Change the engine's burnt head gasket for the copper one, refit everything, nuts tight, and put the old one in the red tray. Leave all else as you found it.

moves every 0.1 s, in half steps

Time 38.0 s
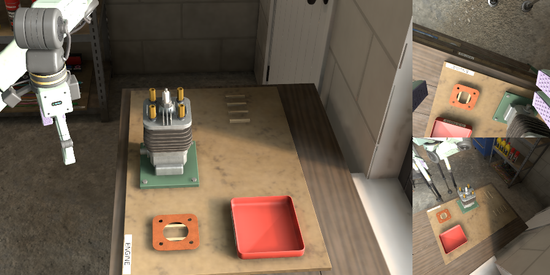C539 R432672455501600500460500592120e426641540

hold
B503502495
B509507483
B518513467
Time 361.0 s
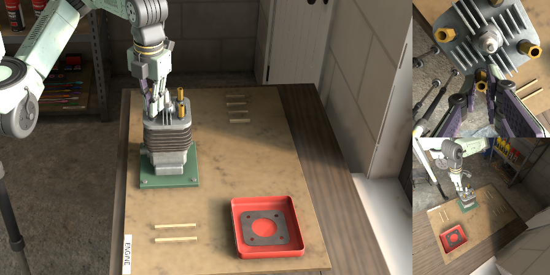C539 R472689509500600500579500439012e421655579

R500500500500614500500e510514502
R500500500498614500500e496496500
R500500500498614500500e500504502
R500500500498614498500e502508502
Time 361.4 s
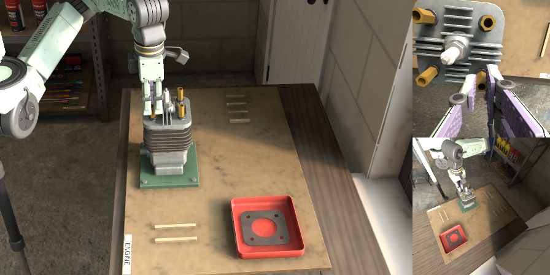C539 R472689509499600500515500401011e423657579

R500500498498614498500e500502500
R498500498500616500500e498496500
R498500500500616500500e496496500
R498500500498614500500e498502502
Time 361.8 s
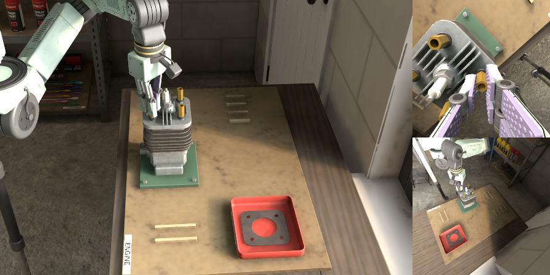C539 R472689509500600500427500432011e422657579

R498500500498614500500e502506502
R498500500498614500500e502502500
R498500500500616500500e500500500
R498500500500614500500e496496500
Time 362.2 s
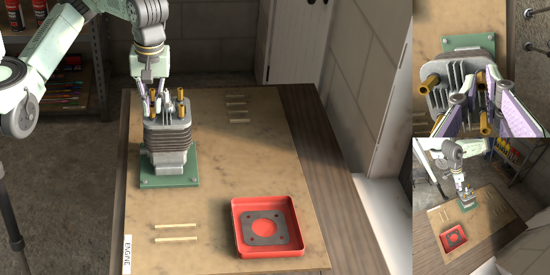C539 R472690509500600500401500512011e423657579

R498500500500614500500e500500500
R498500500498616500500e500502502
R498500500498616500500e498502502
R498500500500614500500e500504502
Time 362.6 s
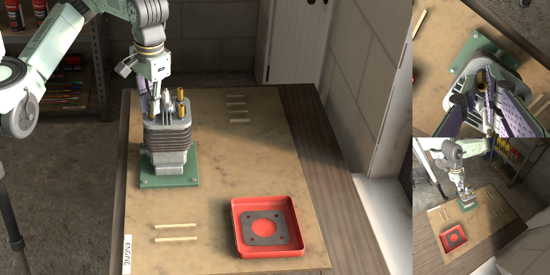C539 R472690509500600500445500584011e423657579

R498500500500616500500e502502500
R498500500498614500500e498500502
R498500502498614498500e508516502
R500500502498612498500e508516502
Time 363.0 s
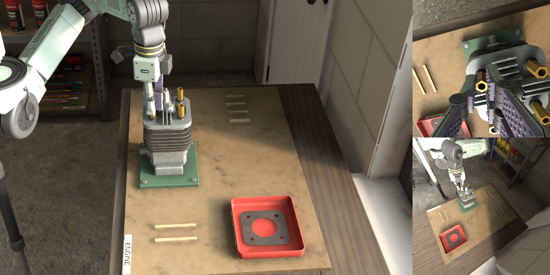C539 R472690509500600500529500596011e424659580

R500500500500606500500e516522502
R500500500500568500500
hold
hold
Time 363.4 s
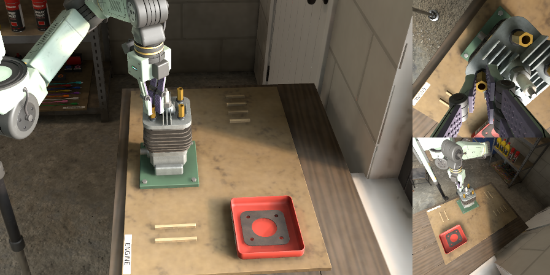C539 R472690509500600500572500569011e426662580

hold
R500500500500496500510
R500500500500486500508
R500500500500446500500
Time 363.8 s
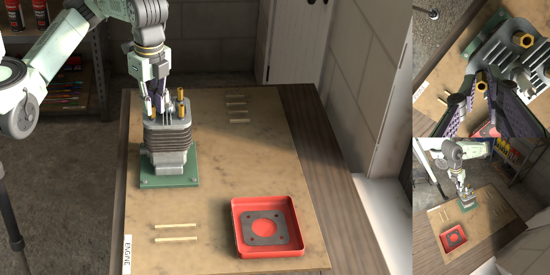C539 R472690509500600500570500571015e426662580

R500500500500408500500e458446496
R498500500500392500500
R500498500500386500500
R500498500500384502500e476466492
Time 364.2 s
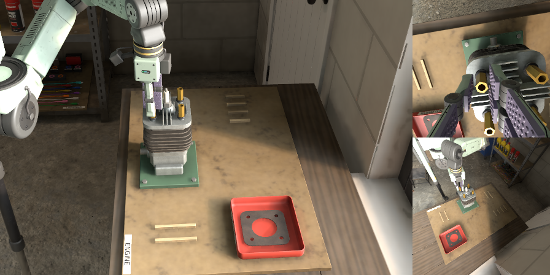C539 R472690509500600500498500600019e417649578

R500500500500386502500e494494500
R502502500500388500500e500504502
R500500502500386500500e502506502
R500500500500386500500e504506502
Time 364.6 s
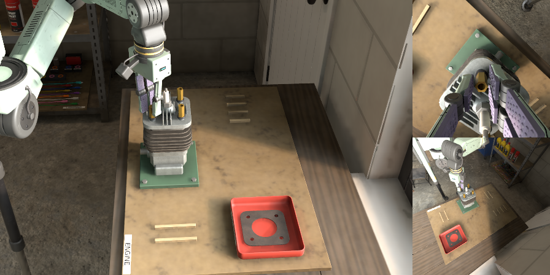C539 R472690509500600500423500564019e416649578

R500500500500384500500e504506502
R500500500500386502500e502502500
R500500500500388502500e494492498
R500500500502384500500e494492498
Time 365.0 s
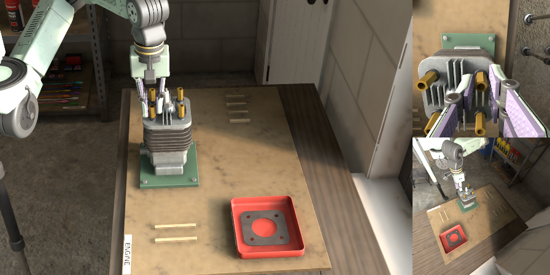C539 R472690509499600499402499481019e416648578

R500500500502388500500e500500500
R500500500500386500500e502504502
R500500500500388502500e502504502
R500500500500388502500e502502500
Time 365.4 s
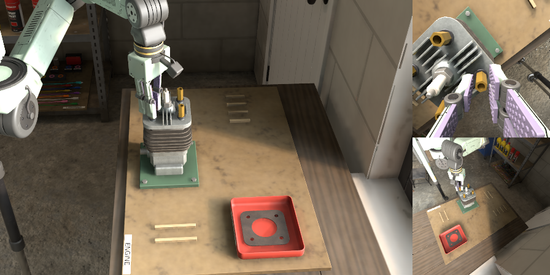C539 R472690509500600500450500414019e416648578

R500500500500386500500e500500500
R500500500500384500500e498500500
R500500500500386502500e500500500
R500500500502386502500e504502500
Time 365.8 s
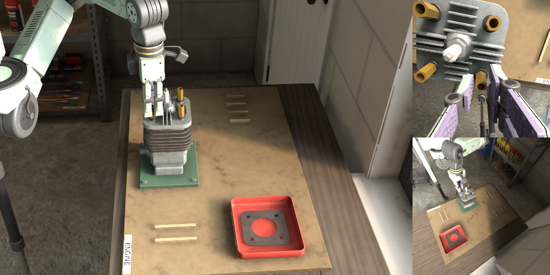C539 R472690509500600499534500406019e416649578

R500500500502388500500e504504500
R500500500500386500500e498498500
R500500500500394502500e492488498
R500500500500434502500
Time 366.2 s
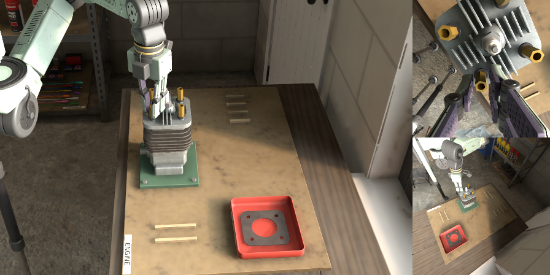C539 R472690509500600500593500462019e416648578

hold
hold
hold
R500500500500504498481
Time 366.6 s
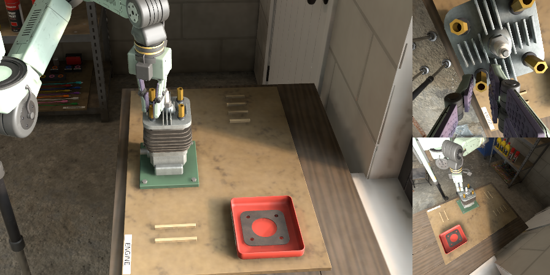C539 R472690509499600500596501472019e415647577

R498500500500514498500
R498500500500546500500e524532508
R500500500500580500500
R500500500500596500500
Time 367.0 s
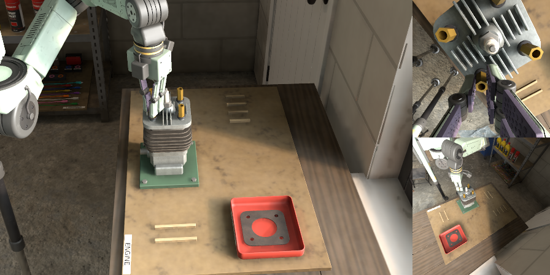C539 R472690509500600500581500442012e419653579

R500500500500598500500e524530504
R500500500500596500500e512516502
R498500498500596498500e506510502
R498500498500598500500e498498500
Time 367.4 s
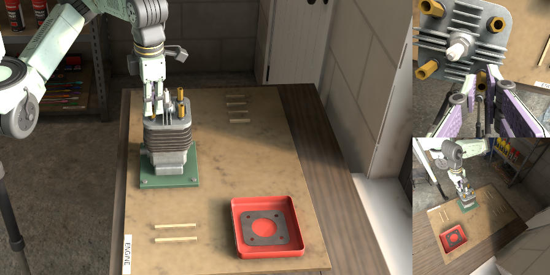C539 R472690509500600500520500402012e423658580

R498500498500598500500e494492500
R498500500498598500500e500506502
R498500500498596500500e500506502
R498500500500598500500e498498500
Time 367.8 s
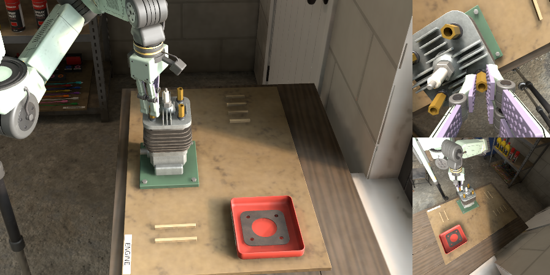C539 R472690509501600500449500414011e423658580

R498500498500598500500e500498500
R498500500500598500500e500498498
R498500500500598500500e496494498
R498500500500598500500e502502500
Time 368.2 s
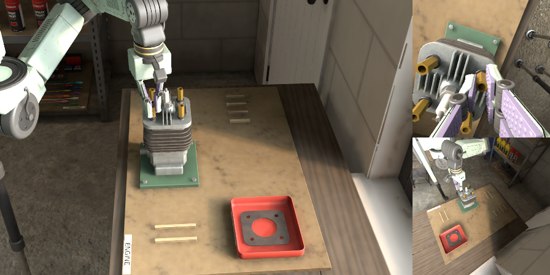C539 R472690509500600500404500471011e422657580

R498500500500598500500e504506500
R498500500500596500500e496496500
R498500500500594500500e494494500
R498500500500580500500e496496500
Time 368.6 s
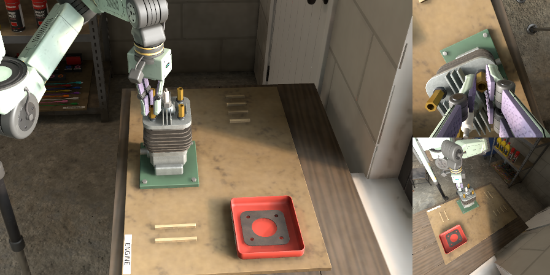C539 R472690509500600500410500543011e423657579

R498500500500562500500e502504502
R498500500500554500500e496498502
R498500500500554500500e498500502
R498500502500554500500e502506502
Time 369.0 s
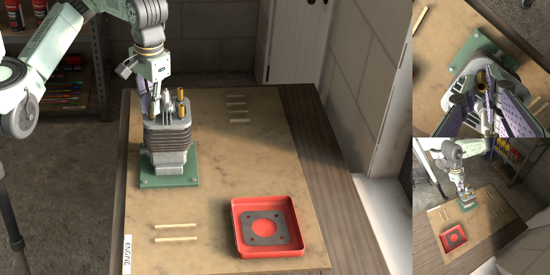C539 R472690509500600500437500577011e423657579

R498500502500552500500e496496500
R500500500500496500500e500500500
hold
hold
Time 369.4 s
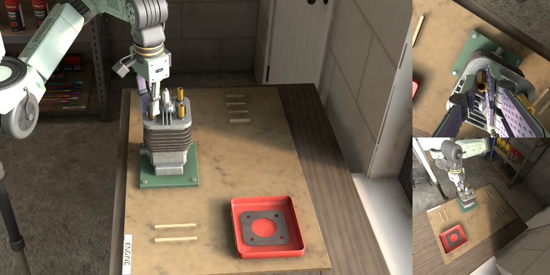C539 R472690509500600500445500583012e423657580

hold
hold
R500500500500498500510
hold
hold
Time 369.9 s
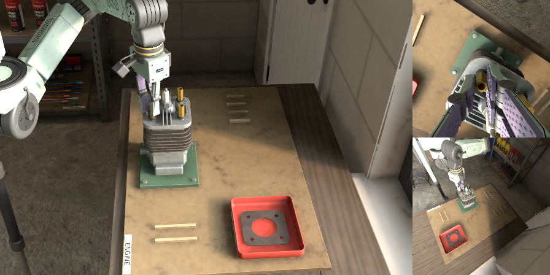C539 R472690509500600500443500582017e423657580

hold
R500498500
R500488500
R500476500
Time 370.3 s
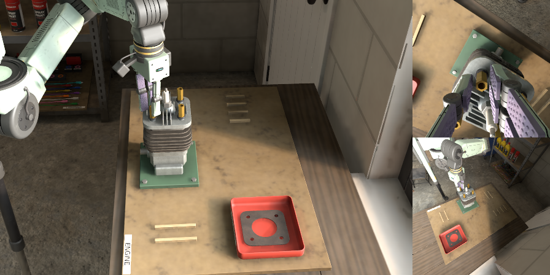C539 R472689509500600500443500582021e423657579

R500460500
R500446500
R500450500
R500464500
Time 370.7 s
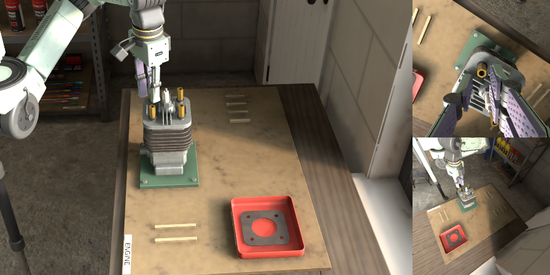C539 R472679509500600500443500582021e423652577

R500482500
R500494500
hold
hold
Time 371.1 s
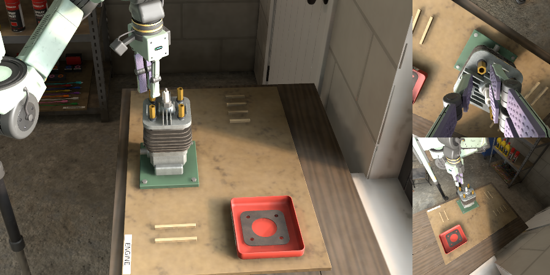C539 R472676509500600500443500582021e423651576

R508496516500500500540
R520492532500500500540
R533486550500500502540e486498506
R539482564500500502540e472480502
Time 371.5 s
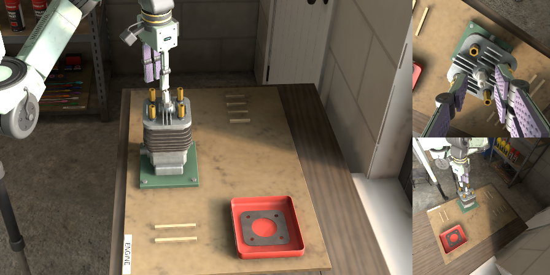C539 R477674517499600500443500582038e422652577

R541480568500500500540e476484502
R543480570500500498540e492498502
R545482569500500498540e504504500
R545482569502500498540e504498498
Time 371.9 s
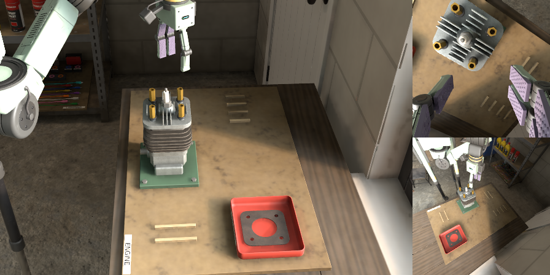C539 R486669533500600499443500582074e419650578

R545480569502500500540e500486492
R541482566502500500540e500480488
R533486550502500498533e500484490
R522490534e502486492
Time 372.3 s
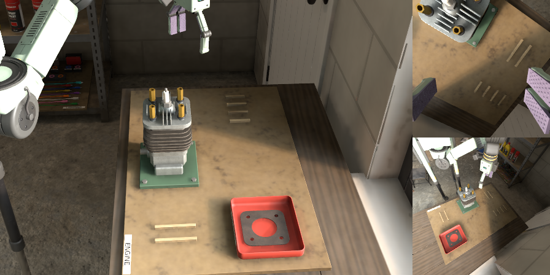C539 R493666545499600499443500582104e420647576

R512494518
hold
hold
hold
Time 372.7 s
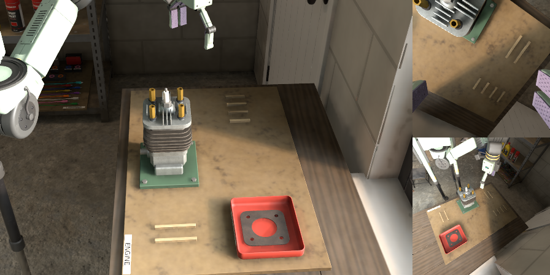C539 R495665547500600500443500582120e420646575

hold
hold
hold
hold
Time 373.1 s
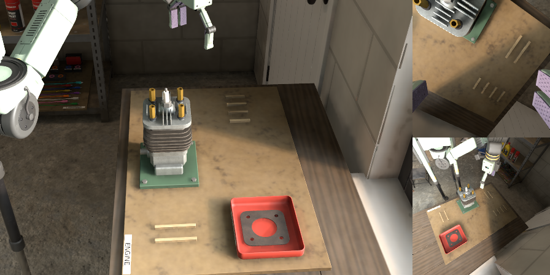C539 R495665547500600500443500582120e420646575

hold
hold
hold
hold
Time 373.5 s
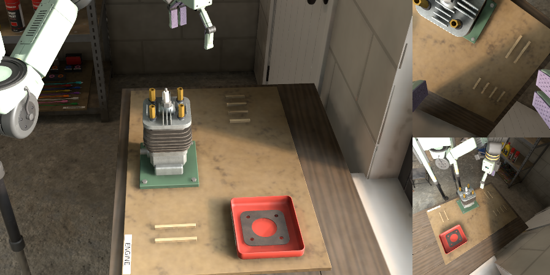C539 R495665547500600500443500582120e420646575

done
